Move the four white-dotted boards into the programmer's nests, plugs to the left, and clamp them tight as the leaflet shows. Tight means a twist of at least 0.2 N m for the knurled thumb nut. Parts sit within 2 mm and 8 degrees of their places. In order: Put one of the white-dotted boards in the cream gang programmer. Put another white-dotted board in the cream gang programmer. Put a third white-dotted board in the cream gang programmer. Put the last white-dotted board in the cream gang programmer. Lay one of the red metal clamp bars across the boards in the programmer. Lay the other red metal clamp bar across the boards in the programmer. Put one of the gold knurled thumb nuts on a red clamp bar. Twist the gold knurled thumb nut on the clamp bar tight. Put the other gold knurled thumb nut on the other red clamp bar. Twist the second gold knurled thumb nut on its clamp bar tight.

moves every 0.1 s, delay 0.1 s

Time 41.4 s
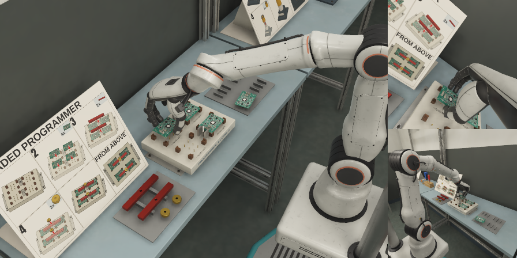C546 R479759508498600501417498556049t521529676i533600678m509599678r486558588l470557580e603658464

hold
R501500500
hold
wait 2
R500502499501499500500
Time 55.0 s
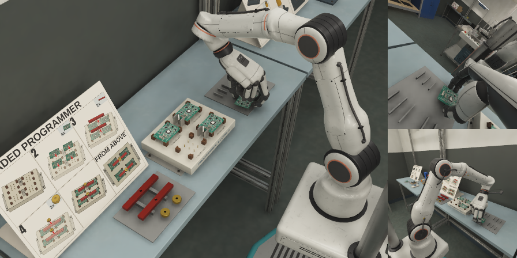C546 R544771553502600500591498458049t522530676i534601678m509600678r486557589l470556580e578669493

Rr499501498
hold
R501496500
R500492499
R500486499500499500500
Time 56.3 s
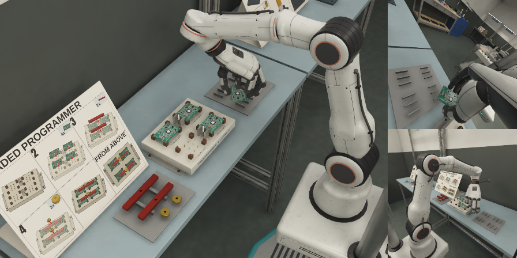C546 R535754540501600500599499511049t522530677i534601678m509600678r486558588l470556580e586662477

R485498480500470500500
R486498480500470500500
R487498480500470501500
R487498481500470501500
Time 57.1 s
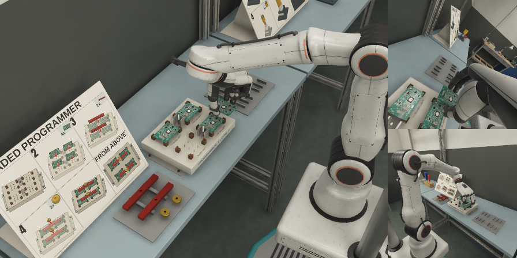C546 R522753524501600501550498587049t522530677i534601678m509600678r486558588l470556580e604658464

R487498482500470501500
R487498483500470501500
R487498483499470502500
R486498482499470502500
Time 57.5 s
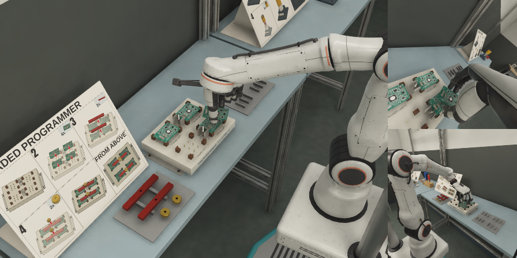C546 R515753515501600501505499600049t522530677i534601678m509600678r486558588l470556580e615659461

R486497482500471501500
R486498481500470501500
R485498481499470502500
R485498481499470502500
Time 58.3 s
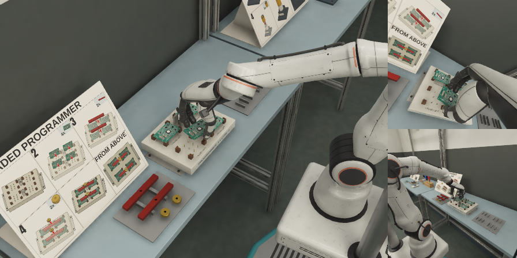C546 R501754497500600502424499565049t522530677i534601678m509600678r486558588l470556580e627660459

R491511490498488502500
R495511496498494501500
R499508500t499503499l500501499
hold
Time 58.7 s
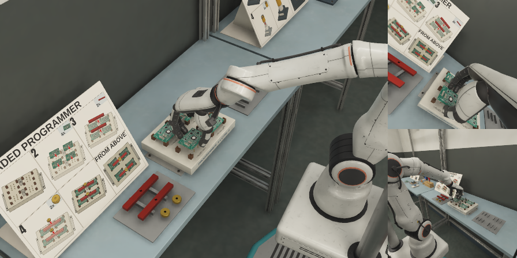C546 R499758494499600501417499555049t522530677i534601678m509600678r486558588l470556579e625660459

hold
hold
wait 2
R499502500
R498505499500499500500
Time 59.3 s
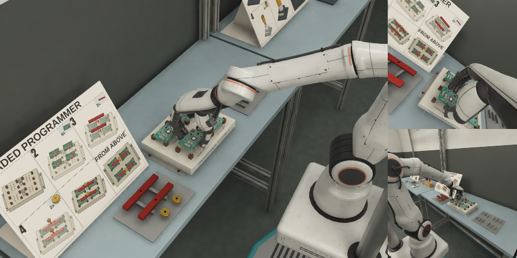C546 R499759494499600501417499556049t521530676i534601678m509600678r486558587l469557579e625660459

R499507499
R500507500
R500506501
R500505501
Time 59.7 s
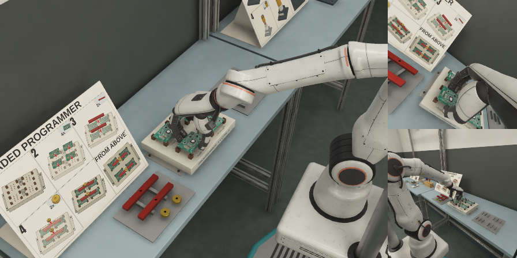C546 R498762494499600500416499555049t521530676i534601678m509600678r486558587l469557579e623660459

R501504500
R501502499
R500501499
hold
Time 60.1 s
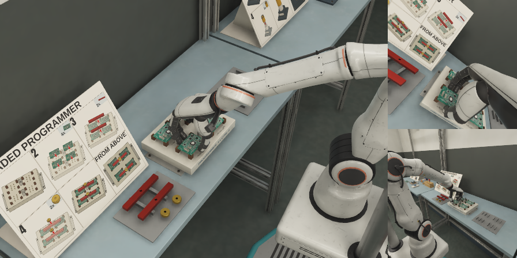C546 R498763494499600501416499555049t521530676i534601678m509600678r486558587l469557579e622659459

R500500500
R500500500
hold
hold
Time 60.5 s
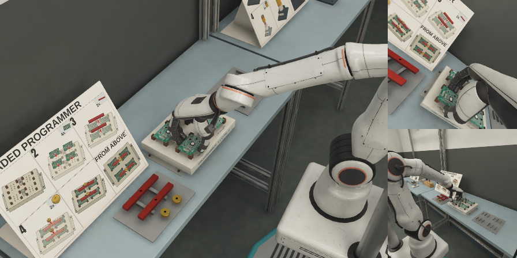C546 R498764493499600501416499555049t521530676i534601678m509600678r486558587l469557579e622659459

Rt501503500
Rt500501500i500499500m500499500
Rt500499500i500501500m500501500
Rt500499500i500502500m500502500
Rt500498500i500503500m500502500
Rt500497500i500503500m500503500
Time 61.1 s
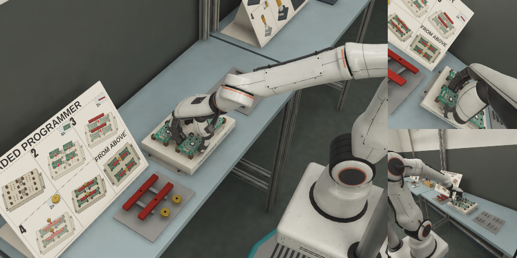C546 R498764493499600501416499555052t521529676i534603678m509602678r486558587l469557579e622659459

Rt500496500i500505500m500506500r500500503l500499502
Rt500498500l500500502
Rr500499504l500500502
Rt501500500r500500503l501500502
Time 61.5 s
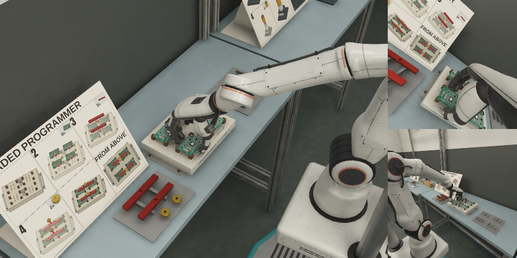C546 R498764493499600501416499555061t521526676i534608678m509608678r486558590l469557581e622659459

Rr500500503l501500502
Rr500500502l501500502
Rl500499502
hold
Rl501499501
Rt500503500i500497500m500496500
R501496501t500508500i500491500m500491500
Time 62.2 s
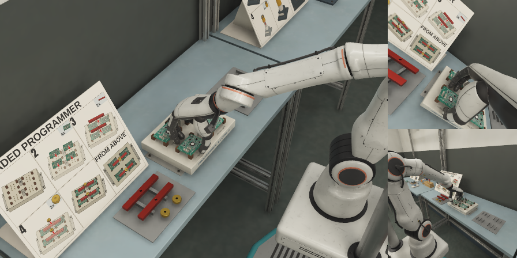C546 R498764493499600501416499555061t521526676i534608678m509608678r486557593l470555584e622659459

R501492500t500512500i500488500m500487500
R500487500t500511500i500489500m500493500
R499483499t500503500i500494500m500494499
R497477497t500502500i500497500
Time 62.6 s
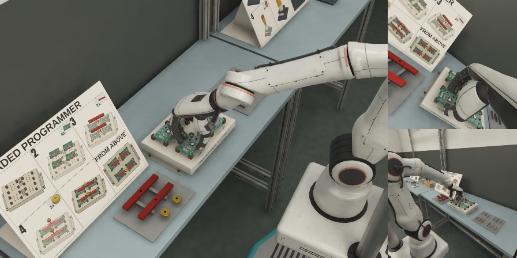C546 R497760493499600501417499555036t522538676i534595678m509596678r486557593l470555584e624660459

R494474493t500499500
R484477483t500502500i500498500r500500498l500501498
R474484472t500499500i500499500m500501500r500500501l500500501
R466498464t500503500i500499500m500499500r500500499l500500499
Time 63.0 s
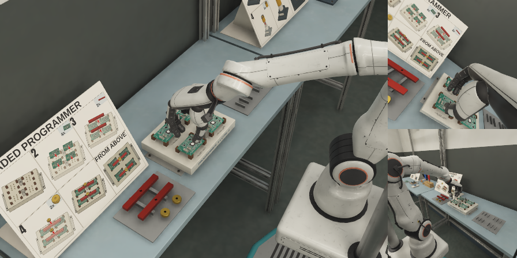C546 R492749488498600501417498555034t521538677i534592678m509594678r486557593l470556583e622659461

R464511462500501500500t500502500i500501500r500500501l500500501
R465517463t500503500i500499500m500499500r500500499l501500499
R470516467t500501500i500501500r500500501l501500501
R478515476499500501500
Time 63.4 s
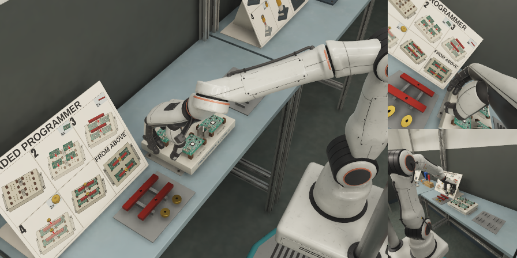C546 R477754471499600502417499556031t522540676i534592678m509593677r486557593l470556584e604658462

R486514485l500500501
R493511492
R499506498
R501502501
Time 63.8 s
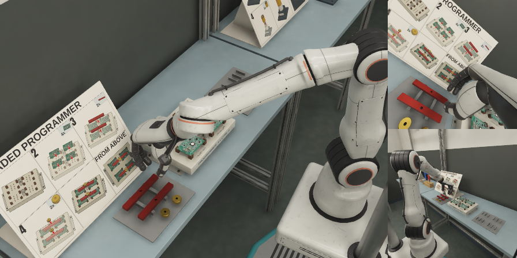C546 R471760465499600501417499556031t522540677i534593678m509593677r486557594l470555585e598659461

hold
hold
hold
hold
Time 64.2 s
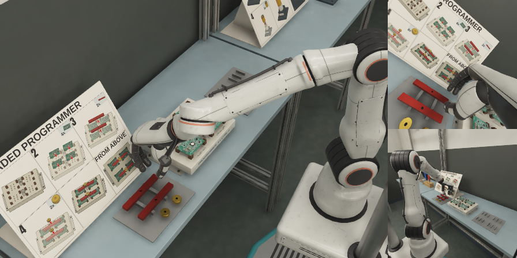C546 R471760465499600501417498556031t522540677i534593678m509593677r486557594l470555585e598659461

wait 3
R501499501
hold
hold
R501505501
R501510501
R501513501
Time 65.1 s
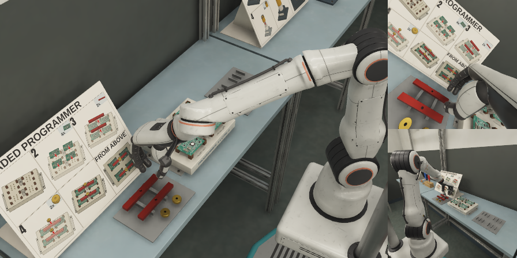C546 R471762465499600501417499556031t522540677i534593678m509593677r486557594l470555585e598659461

R501513501
R501513500
R501511500
R501507501
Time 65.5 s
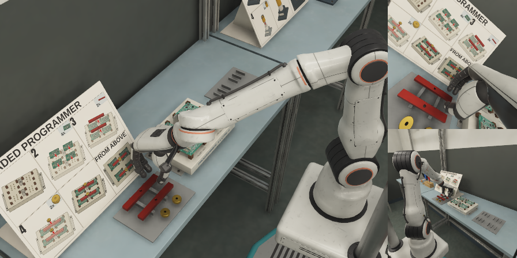C546 R471768465499600501417499556031t522540677i534593678m509593677r486557594l470555585e595659461

R501504501
hold
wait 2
Rt500505500i500494500m500496500
hold
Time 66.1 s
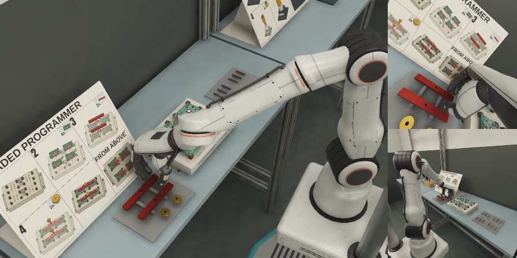C546 R471769465499600501417498556031t522540677i534593678m509593678r486557594l470555585e595659461

Ri500494500m500496500
Rt500504500i500494500m500496500
Rt499504500i500494500m500496500
Ri500494499m500496500
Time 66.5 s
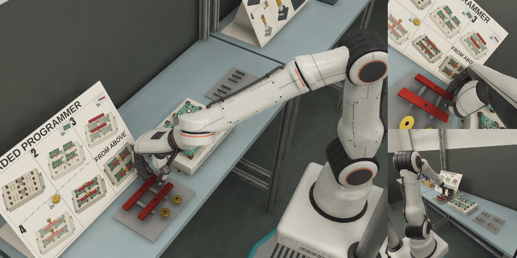C546 R471769465499600501417499556018t522546677i534584678m509587678r486557594l470555585e595659461

Rt500499500i500499499m500496500
Rm500496500
Rt501504499i499497500m500500499
Rt501512497i499494499m500499499r500500497l501500497
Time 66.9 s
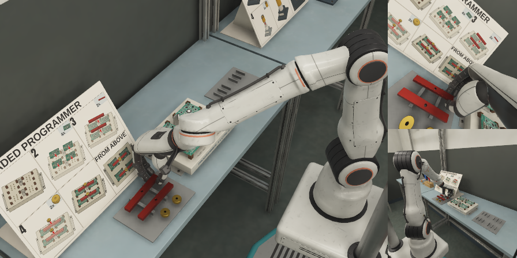C546 R471769465499600501417499556016t521545677i534583678m509583678r486557594l470555585e595659461

Rt501518495i498492498m500496498r500500496
Rt501517495i498491497m500494498r500500496l501501496
Rm500493497r500500496l501501496
Rr500500496
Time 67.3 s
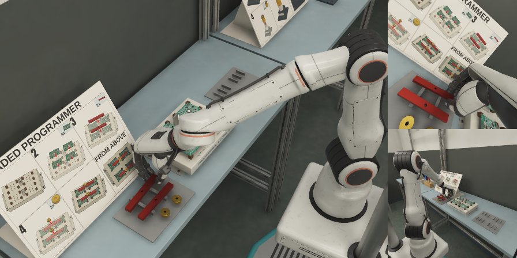C546 R471769465499600501417498556013t521549676i533582678m509584678r486557590l470556581e595659461

Rr500501496l501501497
Rr500501496l500501497
hold
R501498500r500501496l500501497
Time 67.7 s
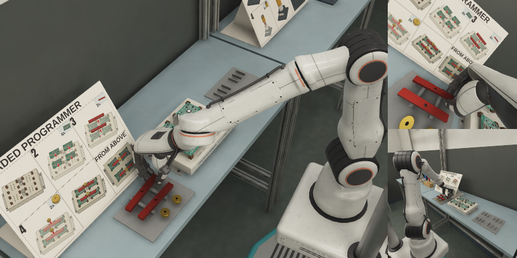C546 R471769465499600501417498556013t521549676i533582678m509584677r486558585l470558577e595659461

R501495500
R501489501r499501497l500501497
R501484502r499501498
R504482508
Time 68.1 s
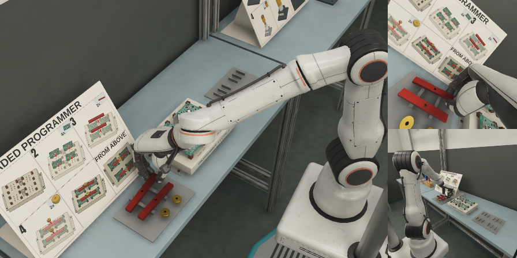C546 R471766465499600501417498556013t521549676i533582678m509584677r486559581l469559573e596659461

R507483518r500502498l500501499
R511485529499499500500
R515486538
R519485546499500500500
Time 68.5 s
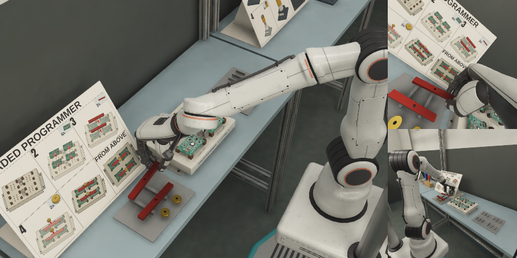C546 R474760474499600500417499555013t521549676i533582678m509584677r486560579l469560572e604658463

R521485551
R521485555
R522485556500500501500
R522485555
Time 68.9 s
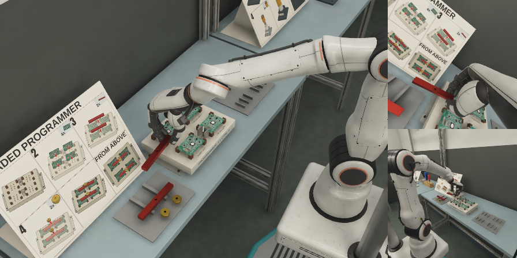C546 R483754497498600499417499555013t521549676i533582678m509584677r486560579l469560572e612658462

R522484555500501500500
R520487551500501500500
R518492547500500500500
R515499539
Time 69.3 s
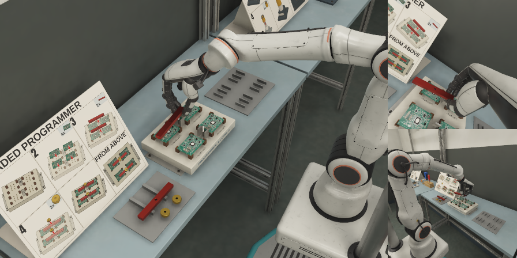C546 R492748520497600497417499556013t521549676i533582678m509584677r486560579l469560572e612658460

R511506527501500500500
R506510514
R503509505
R501505501
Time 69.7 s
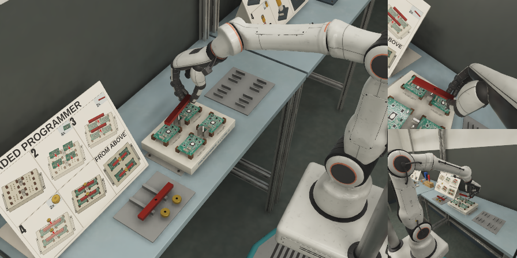C546 R496751531497600497417499555013t521549676i533582678m509584677r486560579l469560572e609658462

R501501500
Rt503515496i499490497m499494498r499501500
hold
hold
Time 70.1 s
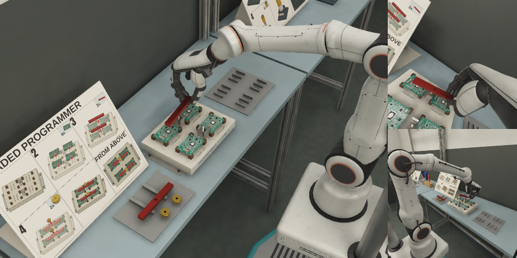C546 R496752531497600498417499556013t521548676i534581679m509584677r486561579l469560572e609658462

hold
hold
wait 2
R500500499
hold
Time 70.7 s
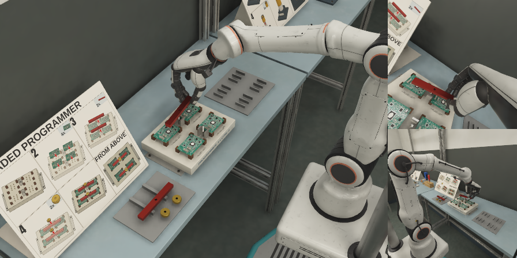C546 R496752531497600498417499556013t521548677i534581679m509584677r485561579l469560572e609658462

hold
hold
R502500500499503501500
R503501501497509501500
R503503500496509501500
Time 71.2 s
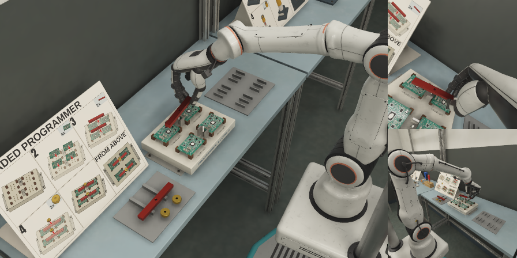C546 R496752531497600497419499559013t521548677i534581679m509584677r485561579l469560572e610658461

R501504500498504500500
R501505500
R500504500
R500504500
